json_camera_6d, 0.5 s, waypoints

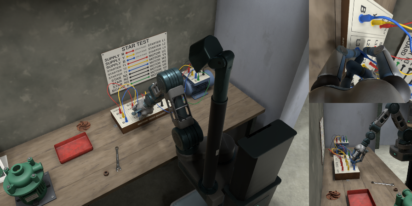R -88 58 1667, -31 33 89, 12 -92 38, 0, tips 0 -14 154, 23 0 160, 0 -24 98, 0 0 147. Base. Camera 2006, -7 -74 -67
{"arm": {"position": [-0.088, 0.058, 1.667], "rotation": [-0.941, -0.230, -0.247, 0.125, -0.917, 0.379], "gripper": 0.000, "thumb": [0.000, -0.014, 0.154], "index": [0.023, 0.000, 0.160], "middle": [0.000, -0.024, 0.098], "ring": [0.000, 0.000, 0.147]}, "base": [0.000, 0.000, 0.000]}

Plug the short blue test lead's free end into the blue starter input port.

{"arm": {"position": [-0.089, 0.060, 1.669], "rotation": [-0.942, -0.244, -0.231, 0.147, -0.918, 0.369], "gripper": 0.000, "thumb": [0.000, -0.008, 0.151], "index": [0.007, 0.000, 0.153], "middle": [0.000, -0.024, 0.098], "ring": [0.006, 0.000, 0.142]}, "base": [0.000, 0.000, 0.000]}
